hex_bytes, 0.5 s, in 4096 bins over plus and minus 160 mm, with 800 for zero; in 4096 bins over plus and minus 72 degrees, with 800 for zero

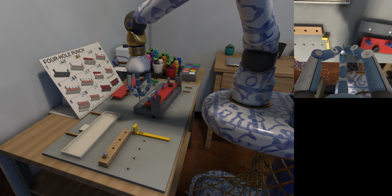R -37 301 642, 1 100 -1, 76 0 65, 8, tips 0 -12 146, 11 7 146, -10 6 146. Base. Camera 453, -1 45 89, 100 3 0

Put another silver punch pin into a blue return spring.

A58D4A81B804805897FFF800800800800800800800800800800800800
